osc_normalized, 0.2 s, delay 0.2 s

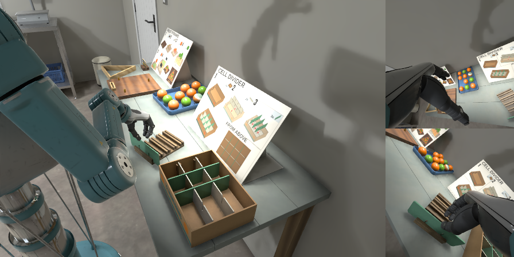R 396 -140 100, 7 -1 -100, 98 -18 7, 13, tips 15 33 124, 21 61 125, 4 61 125. L 473 -13 593, 0 0 -100, -100 0 0, 96, tips 15 12 123, 21 -106 124, 4 -106 125. Base. Camera -80 -711 623, 67 48 -56, 58 -81 0

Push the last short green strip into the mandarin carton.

[-0.001, 0.001, -0.026, 0.000, 0.000, 0.000, 0.73, 0.000, 0.000, 0.000, 0.000, 0.000, 0.000, 0.000, 0.000, 0.000, 0.000, 0.000, 0.000, 0.000, 0.000, 0.000, -1.00, 0.000, 0.000, 0.000, 0.000, 0.000, 0.000, 0.000, 0.000, 0.000, 0.000, 0.000, 0.000]
